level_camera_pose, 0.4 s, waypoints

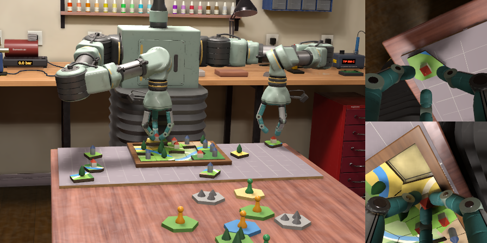R -66 494 1876, 0 100 0, 75 0 67, 13, tips 0 -16 146, 12 7 145, -13 7 146. L 321 485 1969, 0 100 0, 33 0 -94, 35, tips 0 25 147, 22 -13 146, -22 -13 147. Base. Camera 1299, 1 23 97, 100 -3 0
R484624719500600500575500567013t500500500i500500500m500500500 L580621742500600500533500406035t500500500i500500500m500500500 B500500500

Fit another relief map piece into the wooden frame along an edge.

R484626719499600499574501568000t500507497i495498498m508492495 L581628743500600500533500406022t500493498i493504498m508505497
